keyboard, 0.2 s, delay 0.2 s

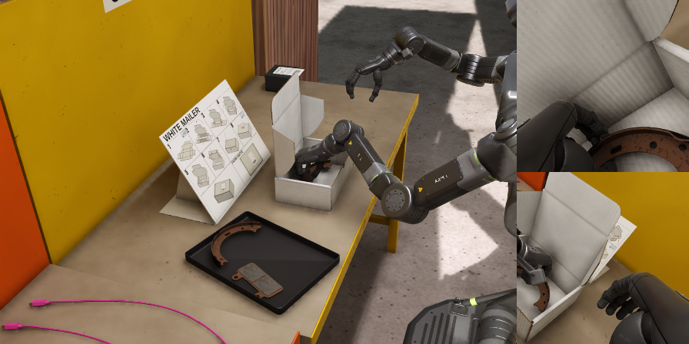R 294 798 1747, -22 96 -16, -97 -21 7, 48, tips 15 15 125, 21 78 126, 4 78 125, -13 79 122, -27 80 109. L 100 991 1581, -15 99 4, 94 15 -30, 20, tips 15 -30 122, 23 -64 124, 6 -64 124, -10 -42 58, -22 -41 52. Base. Camera 1810, -3 52 85, 100 5 0

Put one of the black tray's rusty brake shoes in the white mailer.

L> d1 r1 l1 z50 thumb 0 4 0 middle 0 -3 0
